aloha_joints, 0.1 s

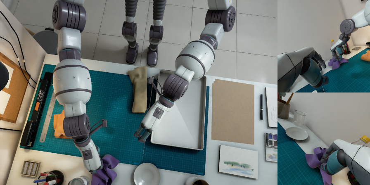R joints 67 10 -39 45 37 -45 -1, 971 -93 50, 8 4 -100, 94 32 9, 0, tips 21 52 151, 30 68 154, 5 67 153. L joints 40 24 -30 92 27 -36 20, 820 78 123, 39 -34 -86, -86 19 -47, 30, tips 21 -32 153, 30 -83 155, 6 -83 155. Torso joints 527. Base. Camera 924 78 1038, -29 -3 -96, -14 99 1
[0.699, 0.417, -0.522, 1.607, 0.469, -0.620, 0.349, 0.25, 0.021, -0.032, 0.153, 0.030, -0.083, 0.155, 0.006, -0.083, 0.155, 1.176, 0.179, -0.679, 0.777, 0.648, -0.777, -0.022, 0.00, 0.021, 0.052, 0.151, 0.030, 0.068, 0.154, 0.005, 0.067, 0.153, 0.527, 0.000, 0.000, 0.000]

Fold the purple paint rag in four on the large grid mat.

[0.698, 0.417, -0.522, 1.608, 0.467, -0.621, 0.350, 0.25, 0.021, -0.033, 0.153, 0.030, -0.082, 0.155, 0.006, -0.083, 0.155, 1.159, 0.193, -0.670, 0.822, 0.634, -0.785, 0.016, 0.00, 0.023, 0.060, 0.149, 0.030, 0.061, 0.151, 0.006, 0.066, 0.153, 0.527, 0.000, 0.000, 0.000]
